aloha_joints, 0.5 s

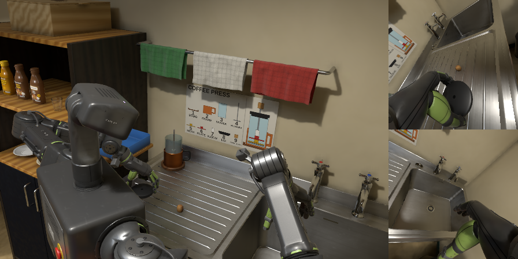R joints 88 58 -53 121 -105 102 -125, 437 -242 288, 0 0 -100, 100 0 0, 96, tips 15 -12 123, 21 106 124, 4 106 125, -13 107 122, -28 104 102. L joints 64 105 -78 136 81 -39 7, 319 333 86, 0 -1 -100, -89 46 0, 81, tips 14 0 124, 24 -96 125, 6 -95 125, -10 -43 56, -22 -42 51. Torso joints 459. Base. Camera -173 -671 832, 54 74 -40, 82 -57 4
[1.114, 1.841, -1.366, 2.382, 1.406, -0.674, 0.127, 0.84, 0.014, 0.000, 0.124, 0.024, -0.096, 0.125, 0.006, -0.095, 0.125, -0.010, -0.043, 0.056, -0.022, -0.042, 0.051, 1.540, 1.019, -0.923, 2.113, -1.836, 1.780, -2.188, 1.00, 0.015, -0.012, 0.123, 0.021, 0.106, 0.124, 0.004, 0.106, 0.125, -0.013, 0.107, 0.122, -0.028, 0.104, 0.102, 0.459, 0.000, 0.000, 0.000]

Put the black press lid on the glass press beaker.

[1.221, 1.681, -1.096, 2.315, 1.451, -1.029, 0.403, 0.69, 0.015, -0.021, 0.125, 0.023, -0.084, 0.127, 0.006, -0.086, 0.125, -0.010, -0.043, 0.056, -0.021, -0.042, 0.051, 1.539, 1.019, -0.924, 2.114, -1.837, 1.779, -2.188, 1.00, 0.015, -0.012, 0.123, 0.021, 0.106, 0.124, 0.004, 0.106, 0.125, -0.013, 0.107, 0.122, -0.028, 0.104, 0.102, 0.460, 0.000, 0.000, 0.000]
